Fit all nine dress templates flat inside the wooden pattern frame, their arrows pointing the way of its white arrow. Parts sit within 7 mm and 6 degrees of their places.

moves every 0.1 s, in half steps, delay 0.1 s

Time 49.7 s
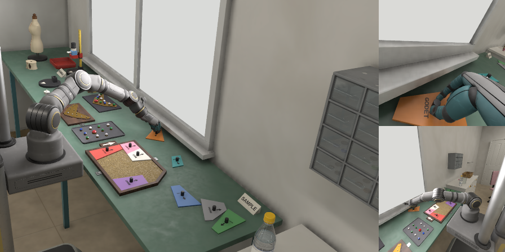C526 R480737719523592533583500444004t513527605i513551606m505537562e397660667

R500498500t500508497i501492497m500500497
R497494497t501511496i502490496
R482494490t501510497i501491497
R470492481m500500497
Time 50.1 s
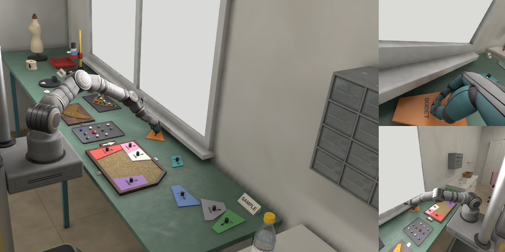C526 R480737719523592532583500444003t513528604i514549605m505537560e397660667

R472480484
R483462488m500500497
R494434494
R498416495501498503500
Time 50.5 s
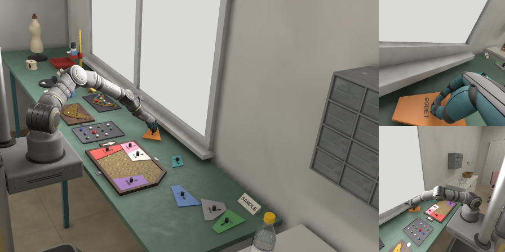C526 R476733717523592533583499444003t513528604i513549605m505537557e393655666

R491420489499488502500m500500498
R481438481499474502500
R465462467498454499500
R451482453498438499500m500500498
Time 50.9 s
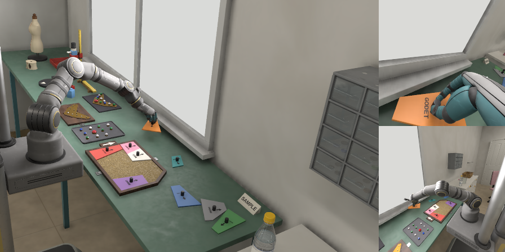C526 R474722716519592534587500451003t513528604i513549605m505537555e391645663

R437492442496422501500
R427498435496410501500
R422500431496404501500
R419502428496402501500e521426416
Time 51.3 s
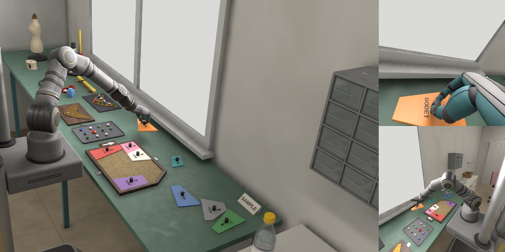C526 R464720707505593537600499491003t513528604i513549605m505537553e386631654

R419502429496400499500
R418500431498400499500
R415500433498398499500
R418500431498400499500
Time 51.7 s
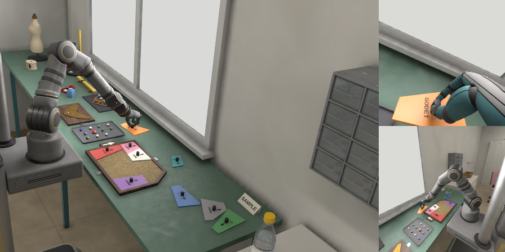C526 R451720696486593533590498544003t513528604i513549605m505537553e389621642

R416500431498400499500
R418500431496400499500
R420500432496402499500
R425500436498406499500
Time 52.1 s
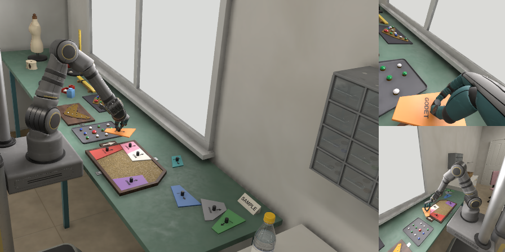C526 R437720685473594520554497584003t513528604i513550605m505537553e394616633

R434502441498416499500e507502498
R444500449499426497500e505504504
R455500459499440497500
R464500469501452498500
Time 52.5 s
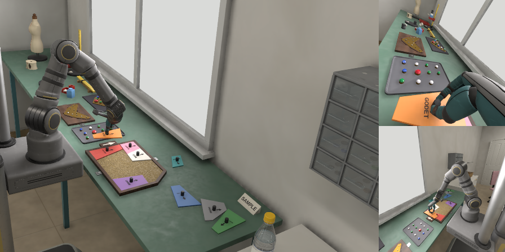C526 R425720676468595506511497599003t513528604i513550605m505537553e395616631

R479500480500468500500
hold
R499500496
hold
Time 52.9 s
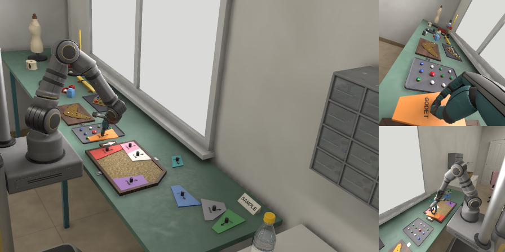C526 R422720672468595501493497600003t513528604i513550605m505537553e395616631

hold
B500499500
B500493500
B500481500
B500466500
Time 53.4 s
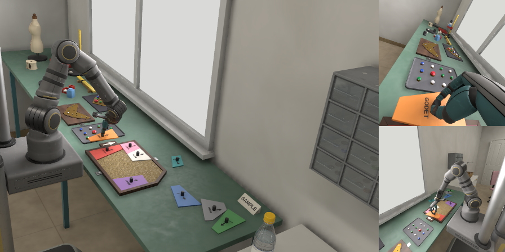C526 R422720672468595500493497600003t513528604i513550605m505537553e396616631

B500454500
B500444500
B500438500
B500434500
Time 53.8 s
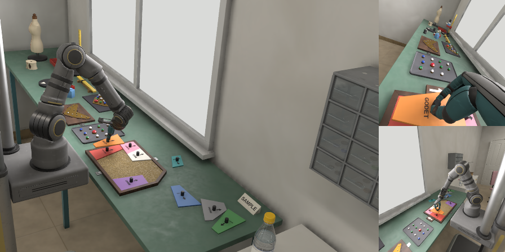C526 R432720657468595500493497600003t513528604i513550605m505537553e406616616

B500435500
B500439500
B500446500
B500456500
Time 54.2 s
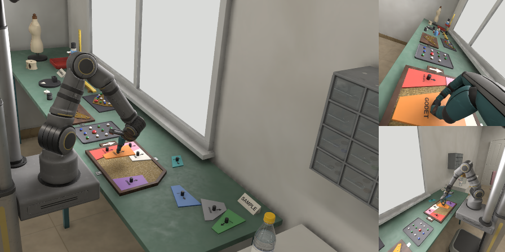C526 R447720635468595500493497600003t513528604i513550605m505537553e420616594

B500468500
B500483500
hold
hold
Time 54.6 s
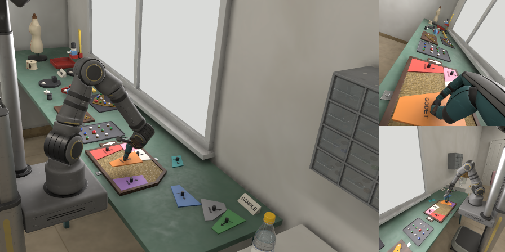C526 R455720623468595501493497600003t513528604i513550605m505537553e428616582

hold
hold
hold
R504516495
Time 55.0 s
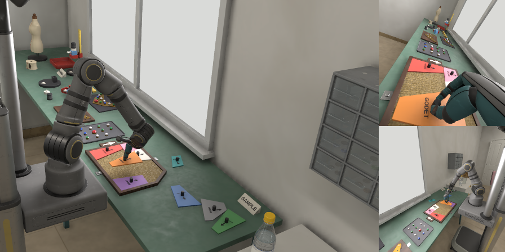C526 R454720623468595500493497600003t513528604i513550605m505537553e428616583

R505532493
R505546491
R505550493
R504546495
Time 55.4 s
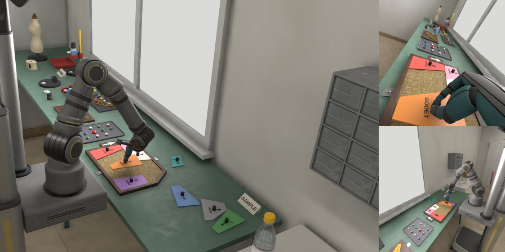C526 R454724623468595500493497600003t513528604i513550605m505537553e430618585

R503536499
R503522499
hold
R501504498
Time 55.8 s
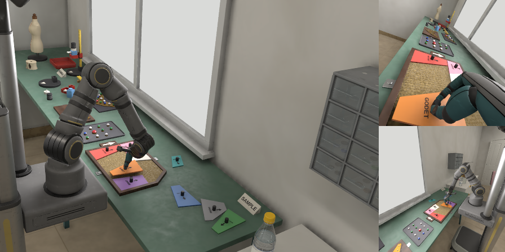C526 R455731622468595500493497600003t513528604i513550605m505537553e433622590

hold
R500500500
hold
hold
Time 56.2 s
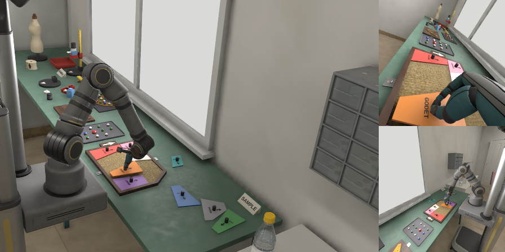C526 R455731622468595500493497600003t513528604i513550605m505537553e434622590

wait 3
R502506501502500505500
R503512499505500510500
R503516499
R501514496
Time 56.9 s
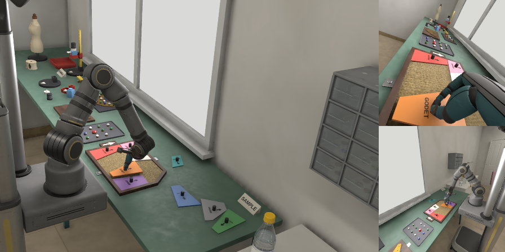C526 R455732622466594501493496600003t513528604i513550605m505537553e435623591

R500510494
R499506491
R497504490
R497502490
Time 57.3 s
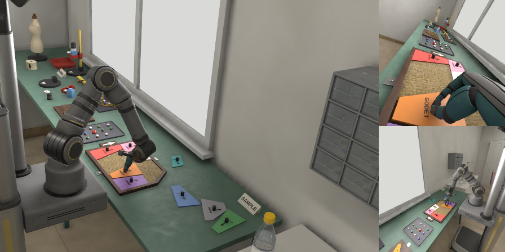C526 R455734622464593502493495600003t513528604i513550605m505537553e437625592

hold
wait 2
R501502498t501507498i501492497
Rt500502499i500497499
Rt500499500i500501500
